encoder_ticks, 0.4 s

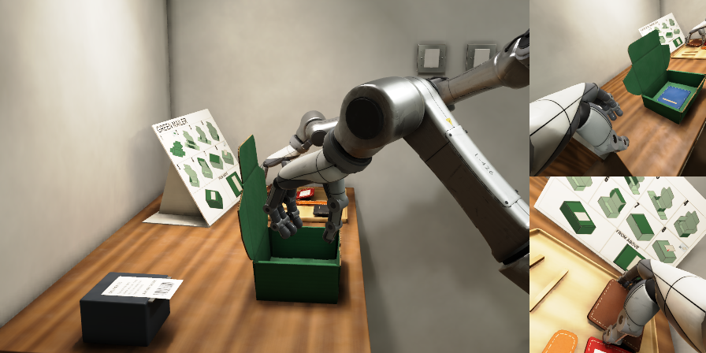R joints 37 62 -47 66 62 -37 21, 720 -592 30, 2 0 -100, 100 -10 2, 91, tips 10 -3 134, 24 103 137, 7 105 136, -11 106 132. L joints 19 36 6 124 61 -92 13, 573 302 203, -3 -27 -96, -91 41 -9, 40, tips 14 -22 134, 25 -79 135, 7 -79 135, -11 -79 131. Torso joints 778. Base. Camera 538 1118 463, 12 -97 -22, -99 -13 -1
2473,2752,1511,2803,2755,1622,2282,91,10,-3,134,24,103,137,7,105,136,-11,106,132,2261,2462,2112,3458,2738,997,2194,40,14,-22,134,25,-79,135,7,-79,135,-11,-79,131,778,0,0,2048

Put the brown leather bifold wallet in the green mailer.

2480,2739,1507,2780,2759,1627,2268,82,10,7,135,25,107,137,7,104,136,-11,103,132,2261,2462,2112,3457,2738,997,2194,41,14,-22,134,25,-79,135,7,-79,135,-11,-79,131,778,0,0,2048
